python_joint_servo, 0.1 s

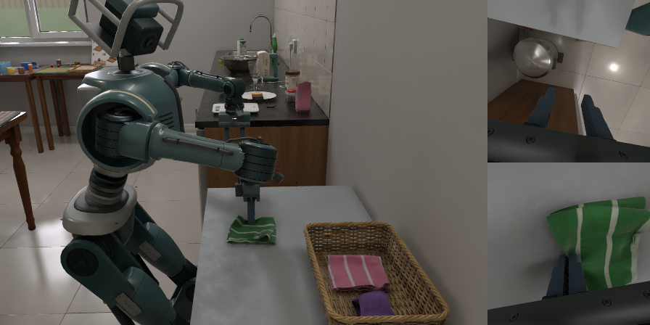R joints 80 10 -105 102 77 -85 93, 349 -7 775, 1 -16 -99, 2 -99 16, 3. L joints 105 90 -109 133 87 -87 -48, 301 349 891, 0 -1 -100, -100 1 0, 40. Torso joints 342. Base. Camera 318 -1151 1395, 1 93 -36, 100 -1 -1
right.servo_j([1.395, 0.175, -1.833, 1.779, 1.339, -1.486, 1.631])
right.gripper.move(0.003)
left.servo_j([1.832, 1.575, -1.903, 2.321, 1.527, -1.518, -0.830])
left.gripper.move(0.040)
torso.move(0.342)
base.move(0.000, 0.000, 0.000)

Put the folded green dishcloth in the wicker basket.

right.servo_j([1.427, 0.210, -1.807, 1.828, 1.372, -1.519, 1.632])
right.gripper.move(0.000)
